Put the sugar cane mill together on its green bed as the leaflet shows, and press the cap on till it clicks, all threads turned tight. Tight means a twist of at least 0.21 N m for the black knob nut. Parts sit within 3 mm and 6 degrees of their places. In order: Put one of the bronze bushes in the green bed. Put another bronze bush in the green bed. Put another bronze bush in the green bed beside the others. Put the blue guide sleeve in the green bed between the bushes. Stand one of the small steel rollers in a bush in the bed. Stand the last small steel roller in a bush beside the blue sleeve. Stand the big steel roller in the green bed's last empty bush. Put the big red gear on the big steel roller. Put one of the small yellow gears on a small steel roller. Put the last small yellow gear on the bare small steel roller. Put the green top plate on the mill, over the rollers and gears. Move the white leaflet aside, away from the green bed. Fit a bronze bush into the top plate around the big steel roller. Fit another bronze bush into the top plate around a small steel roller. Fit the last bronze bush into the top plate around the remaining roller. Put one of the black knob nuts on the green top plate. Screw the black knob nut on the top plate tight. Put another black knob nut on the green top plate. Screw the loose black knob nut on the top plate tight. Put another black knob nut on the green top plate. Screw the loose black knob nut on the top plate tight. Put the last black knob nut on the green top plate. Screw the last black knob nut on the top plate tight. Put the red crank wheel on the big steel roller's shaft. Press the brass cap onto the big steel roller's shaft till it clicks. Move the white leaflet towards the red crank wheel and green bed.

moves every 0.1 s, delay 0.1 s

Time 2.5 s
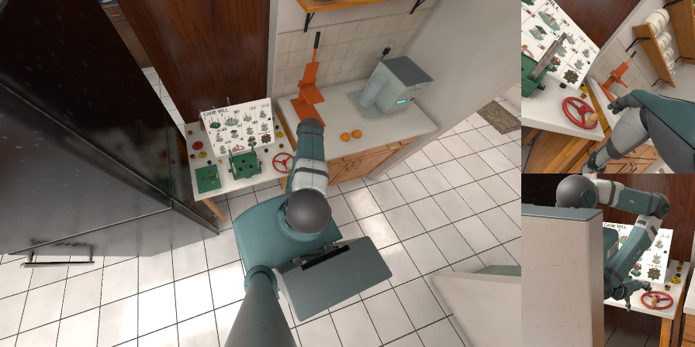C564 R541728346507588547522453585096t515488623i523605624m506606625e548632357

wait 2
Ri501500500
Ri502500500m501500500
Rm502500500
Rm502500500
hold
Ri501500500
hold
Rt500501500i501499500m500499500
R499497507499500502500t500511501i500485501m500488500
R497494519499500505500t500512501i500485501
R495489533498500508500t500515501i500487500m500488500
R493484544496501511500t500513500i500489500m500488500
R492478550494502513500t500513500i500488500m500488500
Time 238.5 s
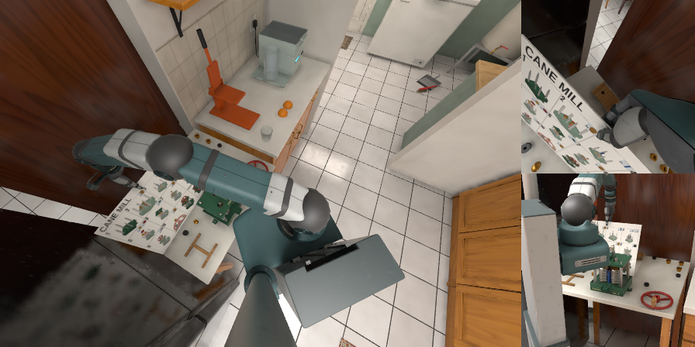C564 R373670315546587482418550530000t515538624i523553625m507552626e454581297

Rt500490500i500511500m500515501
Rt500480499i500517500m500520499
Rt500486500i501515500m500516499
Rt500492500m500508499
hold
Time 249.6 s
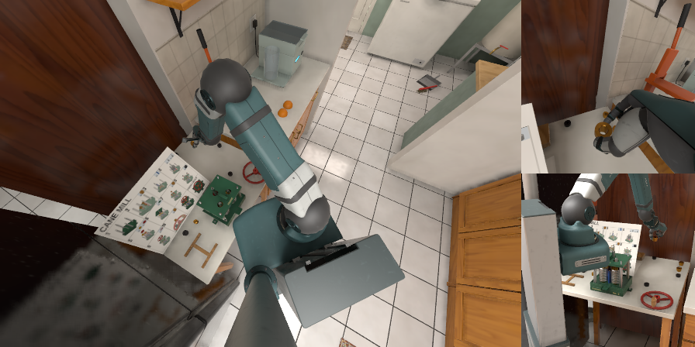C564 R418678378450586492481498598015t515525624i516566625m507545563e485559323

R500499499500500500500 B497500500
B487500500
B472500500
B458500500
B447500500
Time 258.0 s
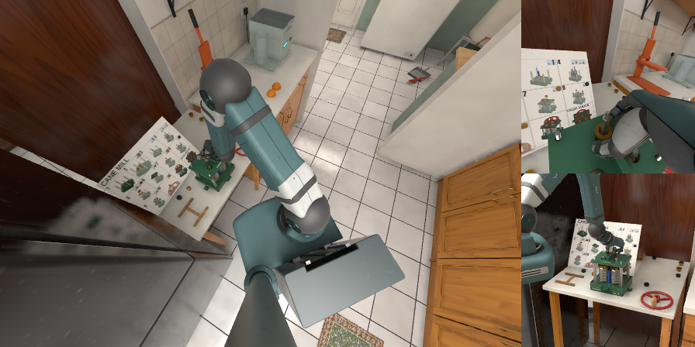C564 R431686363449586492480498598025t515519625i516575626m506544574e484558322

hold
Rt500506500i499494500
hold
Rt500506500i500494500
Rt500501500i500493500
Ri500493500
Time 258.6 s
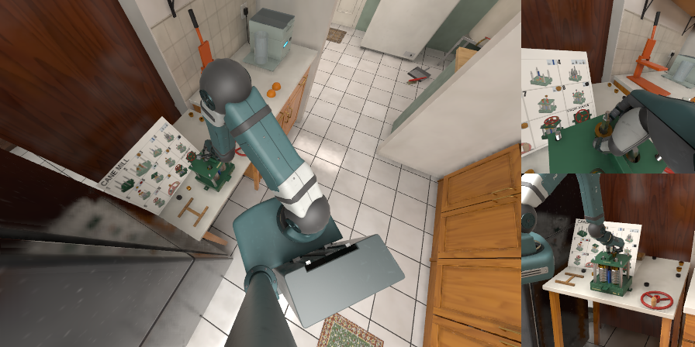C564 R431686363449586492480498598017t515524625i515569626m506544574e484558322

Rt500502499i500498499
Rt501510498i501494498
Rt501517496i502489496m500500497
Rt501520495i502483495
hold
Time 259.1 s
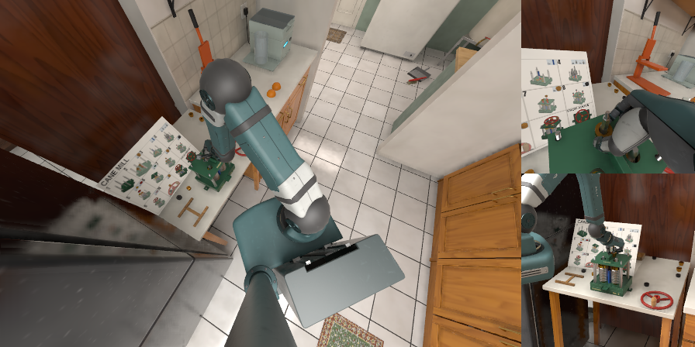C564 R432686363449586492480498598014t515526624i515566625m506544572e484558323

Rm500500497
Rm500500497
Rm500500497
Rm500500497
R501499500
R501497500m500500497
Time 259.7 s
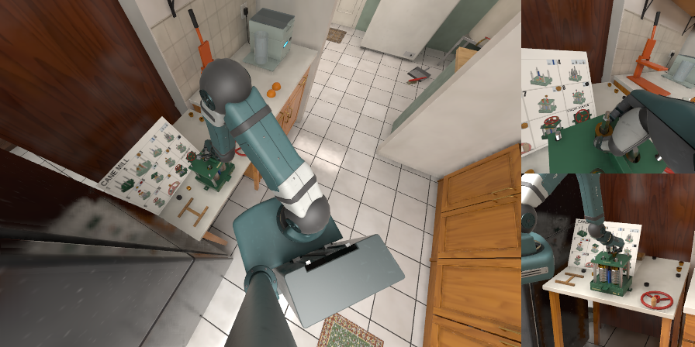C564 R431686363449586492480498598014t515526624i515566625m506544568e484558322

R500495500
Rm500500497
hold
hold
Rt502518495m500501499
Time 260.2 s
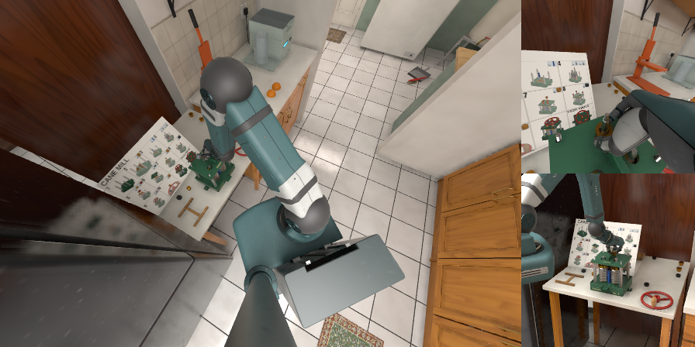C564 R432684363449586492480498598014t515526624i515566625m506544563e485557322

hold
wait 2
R501501498
R502503497
R501503497
R501503499
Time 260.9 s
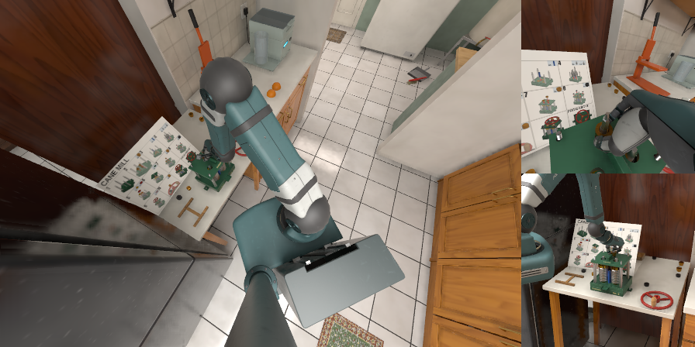C564 R432685363449586492480498598014t515526624i515567625m506545563e485558322

R501503499
R500504499
R500506500
R500508501
hold
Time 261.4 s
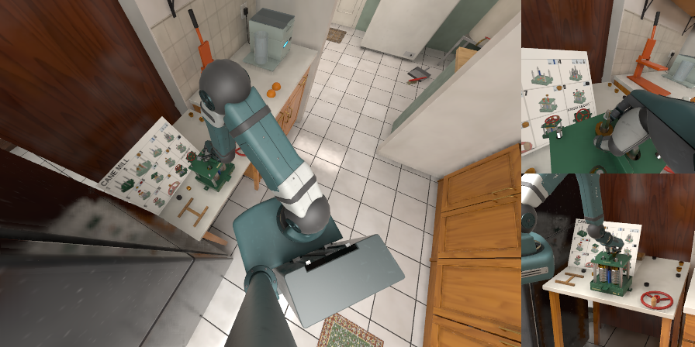C564 R432686363449586492480498598014t516527624i515567625m506545563e484559323

Rt499517496
Ri503484495
R500502500
hold
hold
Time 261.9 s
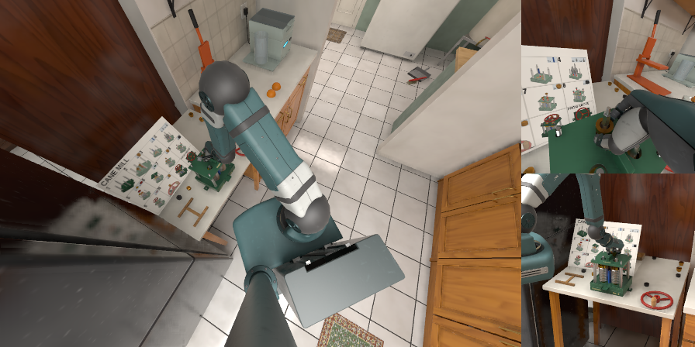C564 R432688363449586492480498598010t517530624i516564625m506545563e483560323

R500498500
R500496500
R500496501
Rt501512497i502486496
Rt500506498i501491498
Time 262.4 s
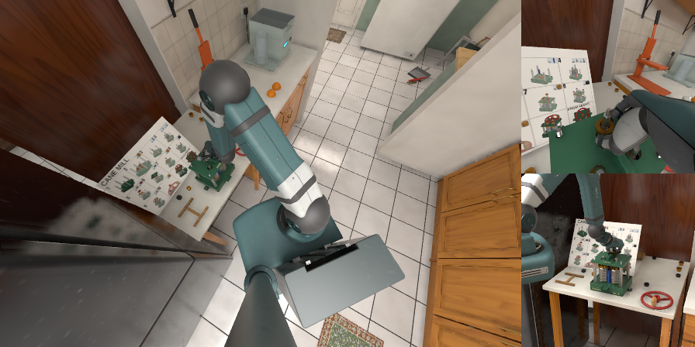C564 R432687363449586491480498598010t515530624i516564625m506545563e484559323

R500499500t500505499i500493499
hold
Ri501493498
hold
hold
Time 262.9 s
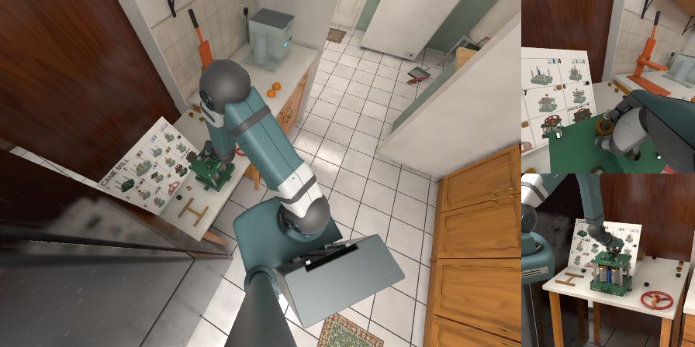C564 R432686363449586492480498598011t514528624i515564625m506545563e484559323

R501503498
R501505497
R501505498
R501504499t501507498i501492498
R501504501t501508498i501490497
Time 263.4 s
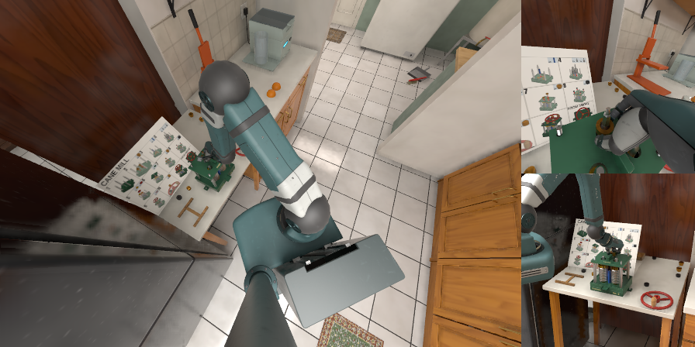C564 R432687362449586492480498598011t515529624i516565625m506545563e483560323

R501504502t501509498i502488497
R499504503t500511497i502486496
R498503503t500513497i502485496
R497503502t499515496i502484495
R497503500
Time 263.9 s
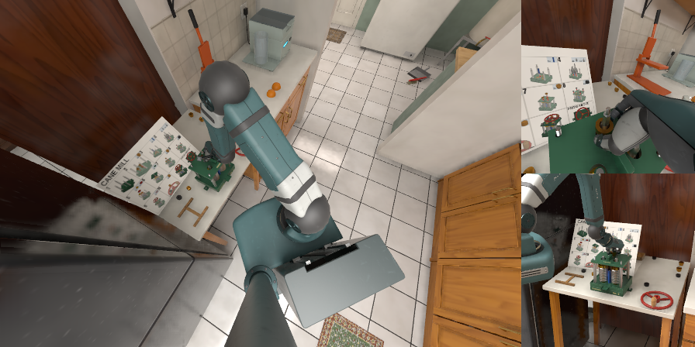C564 R431688363449586491480498598010t517529624i516564625m506545563e483560323

R499504499
R500504498500500500500
R502505498
R503506499
R502506500
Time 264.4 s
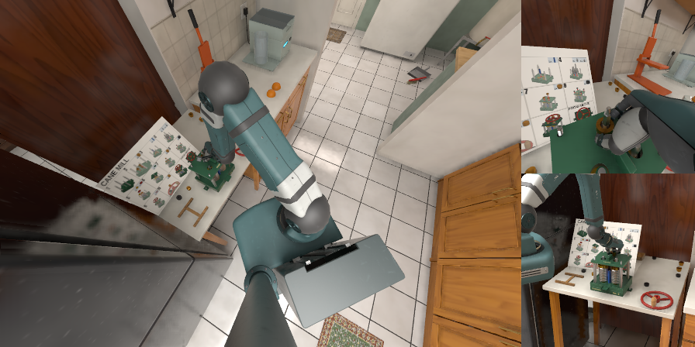C564 R431688362449585491480498598009t516531624i516565625m506545563e483560323

R500506501
hold
hold
Rt498512497
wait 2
R500502501
R500500501
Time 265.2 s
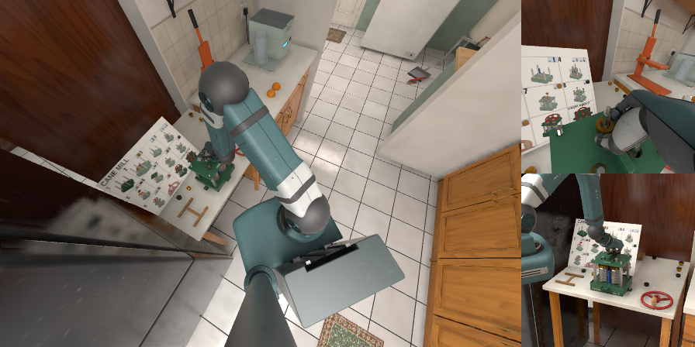C564 R431688362449586491480498598009t517531624i516565625m506545563e483560323

R500499501
hold
hold
hold
hold
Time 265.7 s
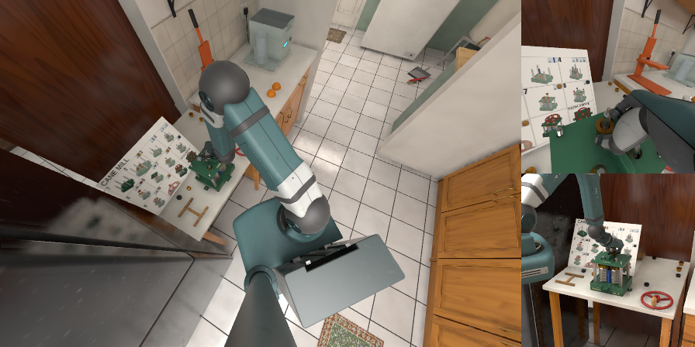C564 R431687363449586491480498598010t515530624i516564625m506545563e484560323

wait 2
R502502499
R502504499
R502505499
R501505500
R501505501
R501505502
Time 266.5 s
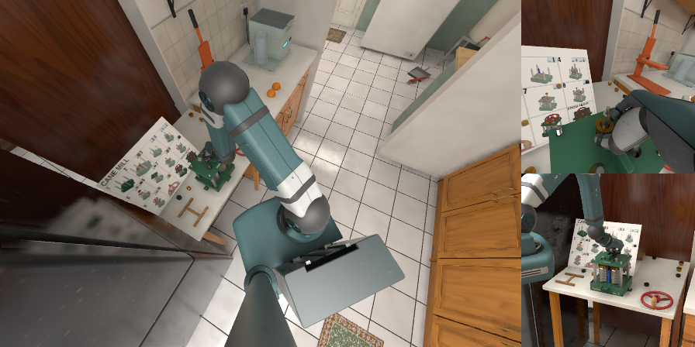C564 R432688363449586492481498598009t517530624i516565625m506545563e483560323

R500505503
R499505503
R498505502
R497505501
R498506500
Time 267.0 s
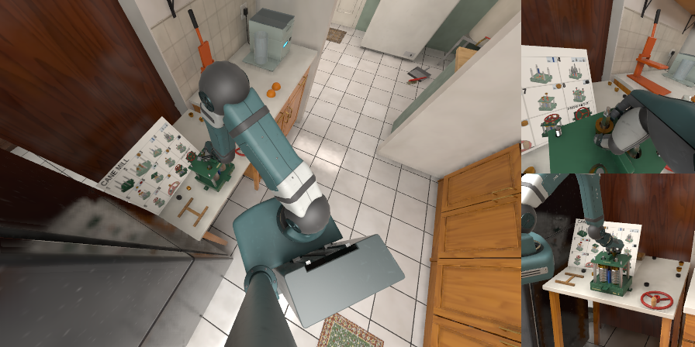C564 R431688363449586491480498598010t517530624i516564625m506545563e483560324

R500506499
R502507499
R503508500
R502508501
R500508502
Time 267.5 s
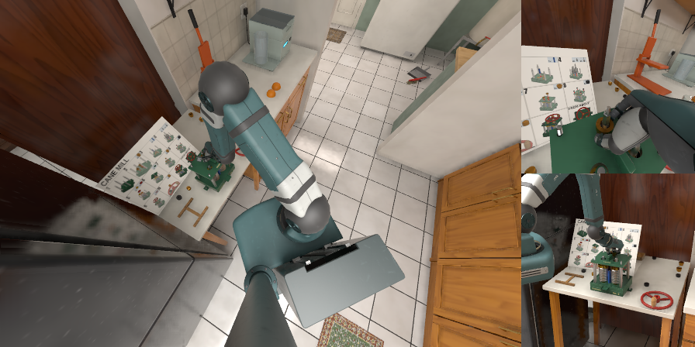C564 R431688362449585491480498598009t517531624i516565625m506545563e483560323

hold
Rt499514496
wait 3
R500504502
R500502502
R500501502
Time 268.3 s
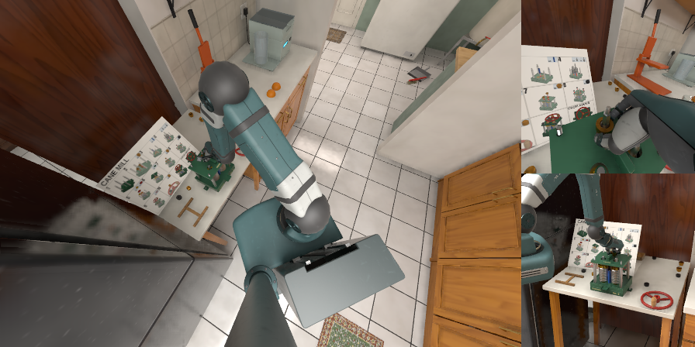C564 R431688362449586491480498598009t517531624i516565625m506545563e483560323

hold
hold
hold
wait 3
R500500500
hold
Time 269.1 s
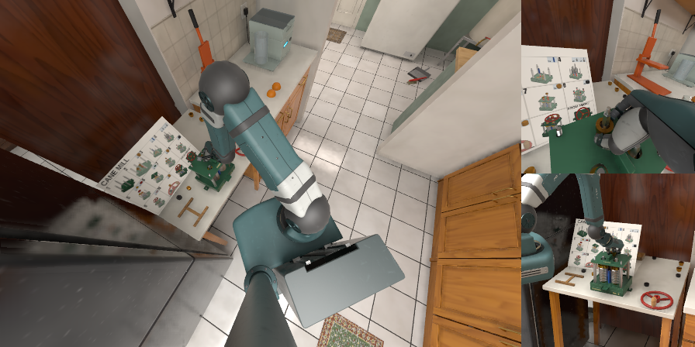C564 R432688363449586491480498598010t517530624i516565625m506545563e483560323

hold
hold
Rt501509498i501490498
Rt500501500i500498500
Rt500498500i500502500
Rt500496500i500503500
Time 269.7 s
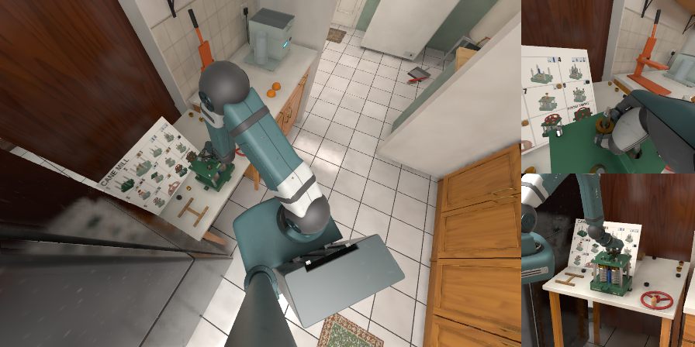C564 R432687362449586491480498598011t517529624i516566626m506545563e483560323

Rt499492500i500508500m500500502
Rt499490500i500509500m500499506
Rt498490500i500508499m500498507
Rt498492500i500503499m500499507
Rt498494500i500499500m500500506
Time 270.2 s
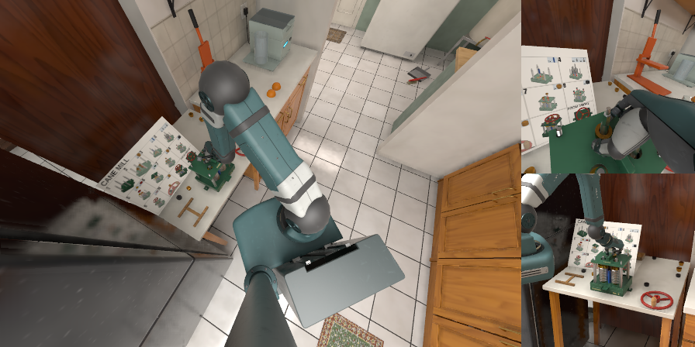C564 R432687363449586491480498598025t516520624i516576625m506543569e483560323

hold
Rt498497500
Rt498498501m500500501
Rm500500501
hold
Rt498499500
R500501501t497499500
R501500502t497500500
R501498502501500500500
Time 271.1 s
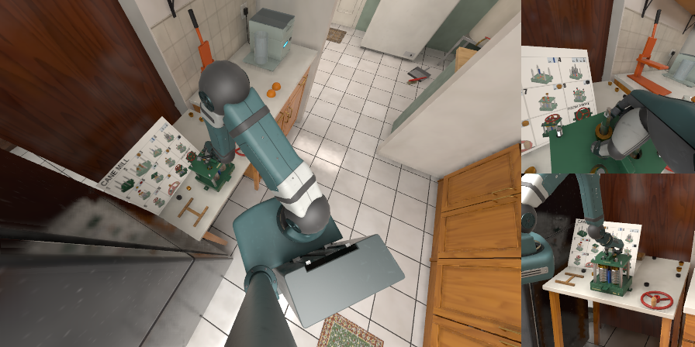C564 R431687363449586491480498598027t515517625i516574625m506543574e484559323

R501497502t498501500
R501496501
Rt501502500
Rt502502500
hold
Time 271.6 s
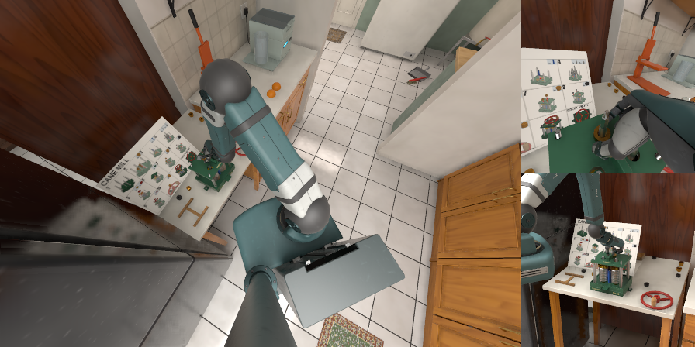C564 R432686363449586492480498598025t515519625i516574625m506543574e484559323

hold
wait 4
R500488500t500498500i499502500
R499475501
R495462505500499499500
R490459511499498497500i500501500
